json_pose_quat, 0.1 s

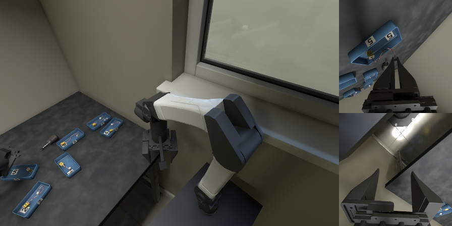R 271 -271 932, 0 0 -100, 66 75 0, 75. L 723 159 869, 68 -31 -66, 70 52 48, 7. Camera 12 -58 1510, 51 -51 -70, -71 -71 0
{"right": {"position": [0.271, -0.271, 0.932], "rotation": [0.001, -0.353, -0.935, 0.001], "gripper": 0.075}, "left": {"position": [0.723, 0.159, 0.869], "rotation": [0.407, 0.484, 0.772, 0.055], "gripper": 0.007}}

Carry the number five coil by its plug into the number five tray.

{"right": {"position": [0.271, -0.270, 0.932], "rotation": [0.000, -0.354, -0.935, 0.001]}, "left": {"position": [0.734, 0.172, 0.857], "rotation": [0.417, 0.436, 0.796, 0.053], "gripper": 0.002}}
